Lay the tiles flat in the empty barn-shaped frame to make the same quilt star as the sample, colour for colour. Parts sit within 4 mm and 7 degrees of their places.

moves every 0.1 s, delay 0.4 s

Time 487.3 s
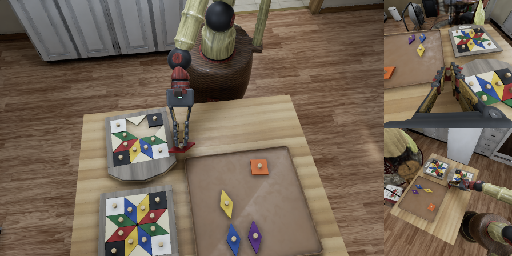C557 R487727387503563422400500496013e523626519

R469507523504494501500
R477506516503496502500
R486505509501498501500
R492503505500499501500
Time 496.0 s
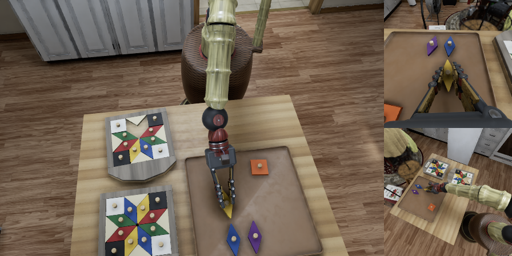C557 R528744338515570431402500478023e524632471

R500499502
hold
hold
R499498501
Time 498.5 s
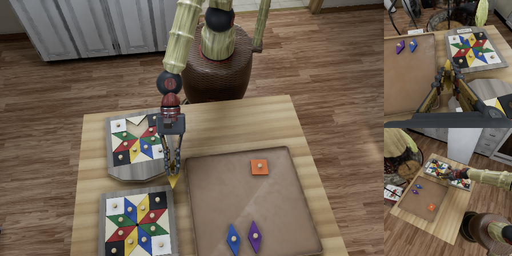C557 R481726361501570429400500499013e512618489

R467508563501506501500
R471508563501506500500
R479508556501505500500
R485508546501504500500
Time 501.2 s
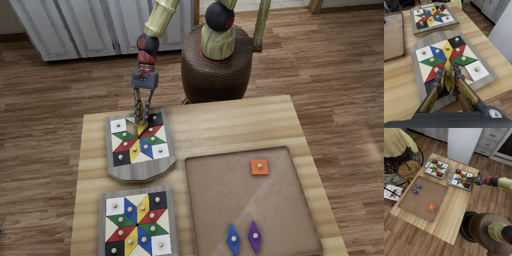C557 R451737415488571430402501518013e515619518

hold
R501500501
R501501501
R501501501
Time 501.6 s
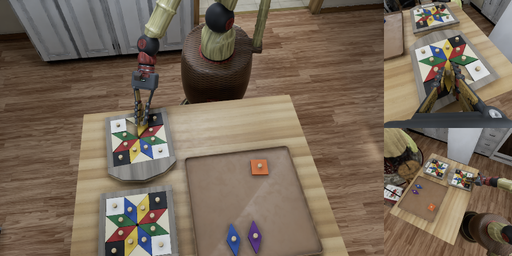C557 R451738415488570430402500517013e515620519

R500501501
R500502501
R501503501
R501503501
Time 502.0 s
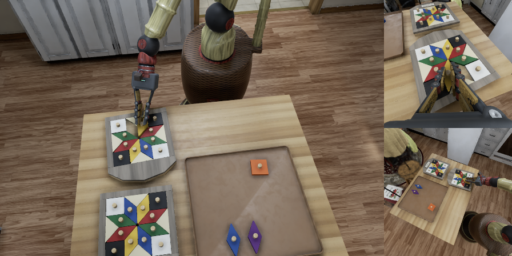C557 R451738415488570430402500517013e515621519

R501501502
R501500502
hold
hold
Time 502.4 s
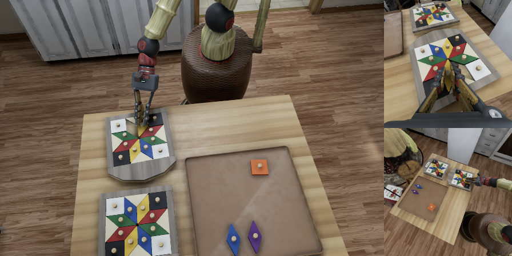C557 R451740415488570430402500517013e515622518

hold
R501498500501500500512
hold
R501498501500500500500
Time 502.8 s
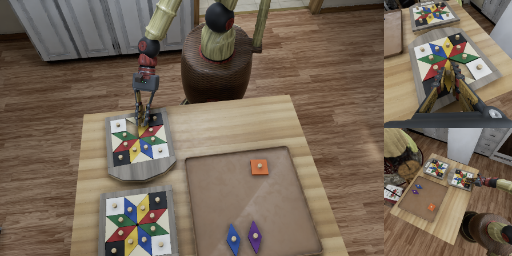C557 R451741416488570430402500517013e515622518

hold
hold
hold
hold
hold
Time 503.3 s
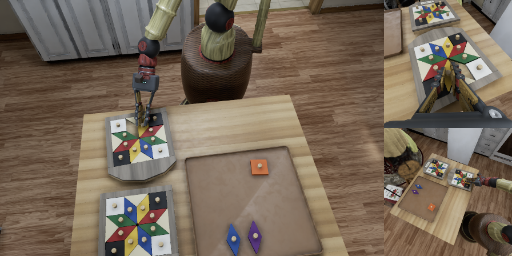C557 R451741416488571430402500517015e515622518

R501492499
R503485497499501500515
R509476490498501500500
R517473481497502501500
R527472465495504501500
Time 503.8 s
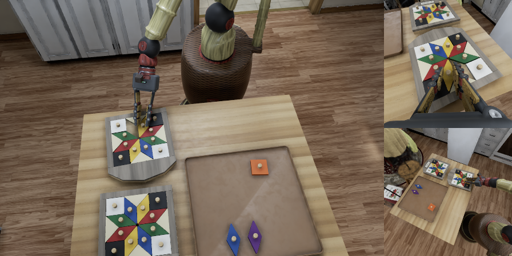C557 R451741416488571430402500517025e515622518

R537476453494506501500
R543482446494506501500
R545487445495506502500
R545493445496506501500
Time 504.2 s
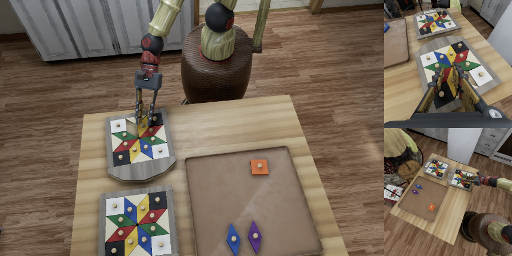C557 R456732410485568428402500520025e518619520

R545495445497507500500
R544498444499507500500
R544500444500506500500
R544502444500506499500
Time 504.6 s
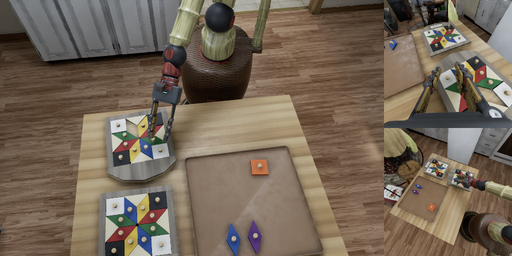C557 R474725385476563426405499530040e523624517

R544503445500506499500
R544503445501506499500
R544506445501506499500
R544507444502506499500
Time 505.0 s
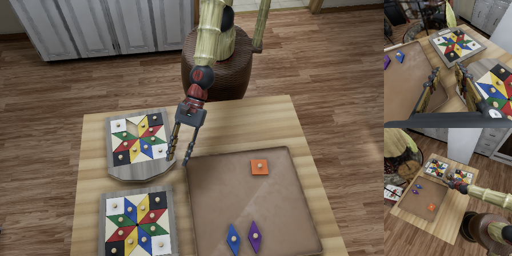C557 R490726365470563428407499538040e524628506

R543509445502506498500
R541509447502506498500
R538511451502505498500
R534511456502504498500
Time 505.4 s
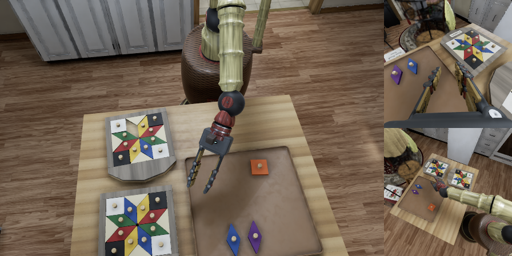C557 R510729339464565433412499547040e531635479

R529511463502503498500
R521509473501502498500
R514507481500501499500
R508504489
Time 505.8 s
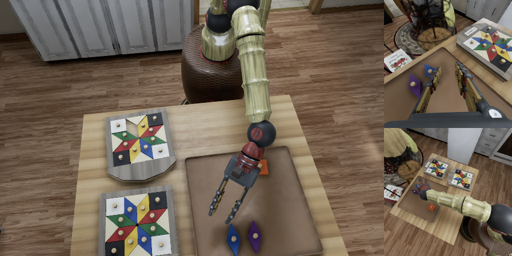C557 R524733321460569439416499554040e537643462

R504503494
R501501498
hold
hold
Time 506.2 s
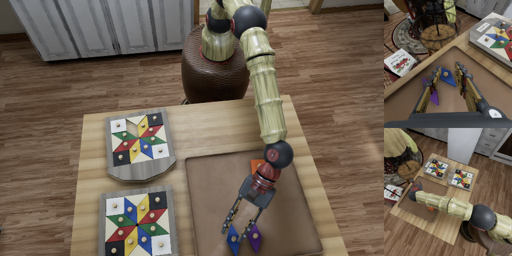C557 R533737309460571442417499556040e543654448

hold
hold
hold
R498498502
hold
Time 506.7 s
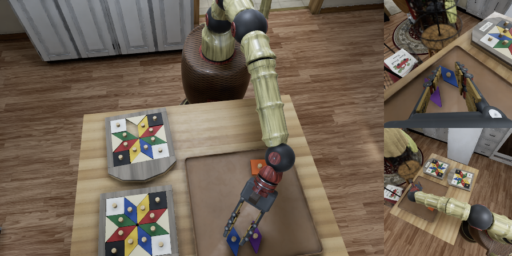C557 R533738308460570441417500556040e543655447

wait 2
R499503501500501500483
R499508501
R499511501
R499509501
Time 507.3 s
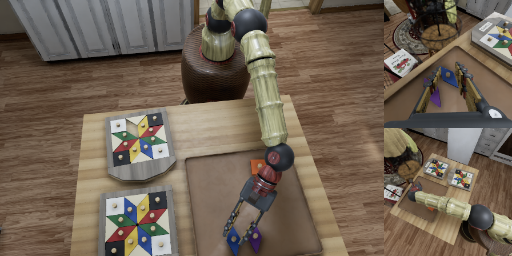C557 R533738309460570441417500556040e543655448

R499505501
R499502501
R499500501
hold
